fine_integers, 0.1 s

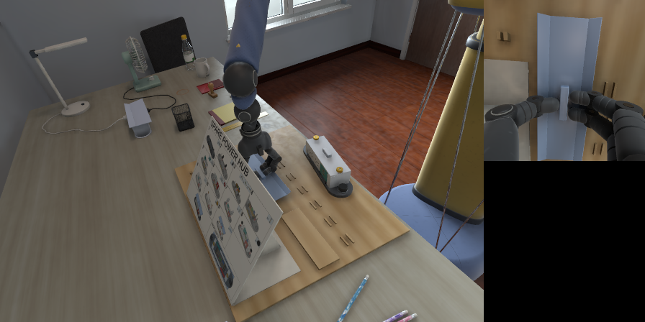R 765 -384 30, -6 1 -100, -97 25 6, 14, tips 0 -20 159, 15 17 160, -15 17 160. Camera 1191 188 707, -41 -64 -65, -77 62 -13
76514,-38350,3000,18995,-24460,-738,1446,0,-1969,15855,1517,1740,15970,-1517,1714,15993

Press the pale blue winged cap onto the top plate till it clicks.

76502,-38346,2945,18988,-24452,-758,784,0,-1734,15850,1517,1285,15970,-1517,1206,15993
